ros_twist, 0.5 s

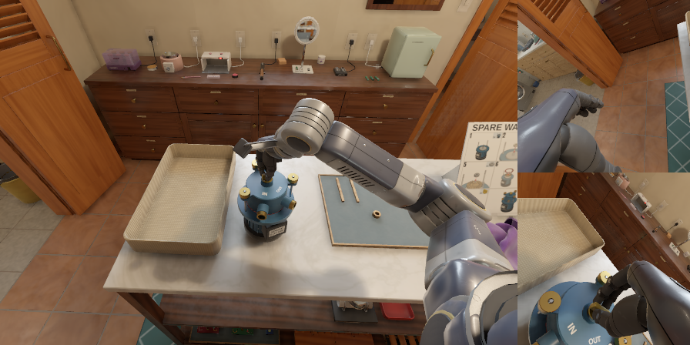R 507 -113 223, 0 1 -100, 99 15 1, 2, tips 15 38 124, 23 55 125, 7 55 124, -10 43 56, -22 42 51. L 378 441 308, 0 0 -100, -94 -35 -1, 96, tips 15 12 123, 21 -106 124, 4 -106 125, -13 -107 122, -28 -104 102. Base. Head -12 45. Camera 99 -2 643, 70 -15 -70, -21 -98 1

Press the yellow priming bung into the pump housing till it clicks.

right_twist: {linear: {x: -0.005, y: 0.001, z: -0.001}, angular: {x: 0.00, y: 0.00, z: 0.00}}
right_gripper: {position: 0.000}
right_thumb: {thumb_x: 0.000, thumb_y: 0.000, thumb_z: 0.000}
right_index: {index_x: 0.000, index_y: 0.000, index_z: 0.000}
right_middle: {middle_x: 0.000, middle_y: 0.000, middle_z: 0.000}
right_ring: {ring_x: 0.000, ring_y: 0.000, ring_z: 0.000}
right_little: {little_x: 0.000, little_y: 0.000, little_z: 0.000}
left_twist: {linear: {x: 0.000, y: 0.000, z: 0.000}, angular: {x: 0.00, y: 0.00, z: 0.00}}
left_gripper: {position: 0.096}
left_thumb: {thumb_x: 0.000, thumb_y: 0.000, thumb_z: 0.000}
left_index: {index_x: 0.000, index_y: 0.000, index_z: 0.000}
left_middle: {middle_x: 0.000, middle_y: 0.000, middle_z: 0.000}
left_ring: {ring_x: 0.000, ring_y: 0.000, ring_z: 0.000}
left_little: {little_x: 0.000, little_y: 0.000, little_z: 0.000}
cmd_vel: {linear: {x: 0.000, y: 0.000}, angular: {z: 0.000}}
head: {pan: 0.00, tilt: 0.00}
